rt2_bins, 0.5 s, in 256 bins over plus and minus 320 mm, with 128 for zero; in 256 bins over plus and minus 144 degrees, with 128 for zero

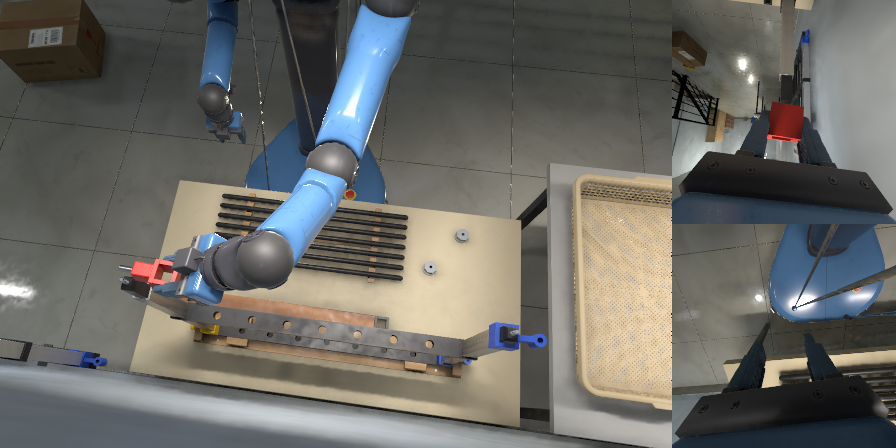R 140 -209 737, -7 0 -100, -8 100 0, 54. L 680 -82 1263, 6 -79 -62, 99 -2 12, 40. Base. Camera 819 217 2010, -33 -6 -94, -13 99 -2

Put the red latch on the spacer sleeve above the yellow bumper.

0 128 128 128 128 128 128 109 132 97 130 134 134 130 175 128 128 128
